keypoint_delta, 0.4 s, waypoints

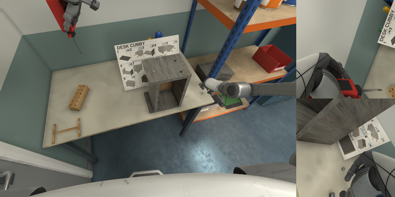R 363 688 522, 17 92 34, -71 -12 69, 12, tips 16 31 122, 18 71 124, 7 47 80, -11 44 72. L -292 268 512, -53 85 -4, 4 -2 -100, 35, tips 14 -24 134, 25 -76 136, 6 -76 135, -11 -75 131. Base. Head -5 56. Camera 1572, 0 83 56, 100 0 0

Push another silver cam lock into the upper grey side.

R510539560518497480526505475t500500499m500500500r500500500 L500499500500500514501500484t516449475i497531488m501516493r500509497 B500500500
